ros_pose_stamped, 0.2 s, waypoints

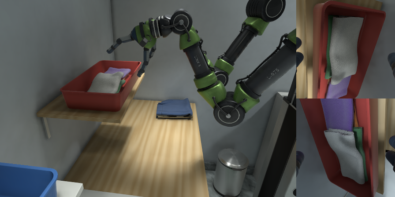R 649 -102 613, 61 0 -79, -79 8 -61, 117, tips 0 -69 146, 12 67 147, -12 65 147. L 650 125 612, 61 1 -79, 79 8 61, 120, tips 0 70 146, 12 -68 147, -12 -68 147. Base. Camera 465 837 806, 13 -89 -43, -99 -14 0
right_pose: {position: {x: 0.6491, y: -0.1024, z: 0.6126}, orientation: {x: -0.642, y: 0.696, z: -0.218, w: 0.235}}
right_gripper: {position: 0.1175}
right_thumb: {thumb_x: 0.0000, thumb_y: -0.0687, thumb_z: 0.1457}
right_index: {index_x: 0.0115, index_y: 0.0668, index_z: 0.1470}
right_middle: {middle_x: -0.0115, middle_y: 0.0650, middle_z: 0.1474}
left_pose: {position: {x: 0.6501, y: 0.1251, z: 0.6123}, orientation: {x: 0.643, y: 0.695, z: 0.221, w: 0.233}}
left_gripper: {position: 0.1205}
left_thumb: {thumb_x: 0.0000, thumb_y: 0.0698, thumb_z: 0.1458}
left_index: {index_x: 0.0115, index_y: -0.0679, index_z: 0.1472}
left_middle: {middle_x: -0.0115, middle_y: -0.0678, middle_z: 0.1471}
base: {forward: 0.0000, left: 0.0000, turn_left: 0.000}

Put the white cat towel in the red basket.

right_pose: {position: {x: 0.6205, y: -0.1108, z: 0.6053}, orientation: {x: -0.634, y: 0.695, z: -0.231, w: 0.250}}
right_gripper: {position: 0.1261}
right_thumb: {thumb_x: 0.0000, thumb_y: -0.0746, thumb_z: 0.1461}
right_index: {index_x: 0.0115, index_y: 0.0729, index_z: 0.1471}
right_middle: {middle_x: -0.0115, middle_y: 0.0733, middle_z: 0.1474}
left_pose: {position: {x: 0.6217, y: 0.1289, z: 0.6049}, orientation: {x: 0.639, y: 0.692, z: 0.231, w: 0.246}}
left_gripper: {position: 0.1261}
left_thumb: {thumb_x: 0.0000, thumb_y: 0.0743, thumb_z: 0.1449}
left_index: {index_x: 0.0115, index_y: -0.0745, index_z: 0.1463}
left_middle: {middle_x: -0.0115, middle_y: -0.0738, middle_z: 0.1462}
base: {forward: 0.0000, left: -0.0001, turn_left: 0.000}
